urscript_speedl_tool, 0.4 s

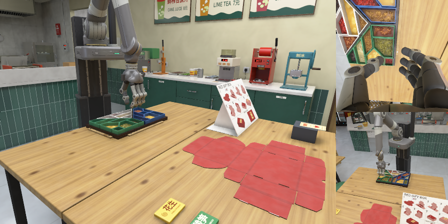R -189 271 1109, -3 100 4, 80 4 -60, 44, tips 0 -35 176, 30 33 178, 0 33 178, -30 33 178. Base. Camera 448, 1 28 96, 100 -2 0

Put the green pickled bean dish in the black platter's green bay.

speedl(in_tool([0.001, -0.004, -0.093, 0.00, 0.00, 0.00]), a=5)
rq_move(180)
set_thumb([0.000, 0.000, 0.000])
set_index([0.000, 0.000, 0.000])
set_middle([0.000, 0.000, 0.000])
set_ring([0.000, 0.000, 0.000])
set_base([0.000, 0.000, 0.000])
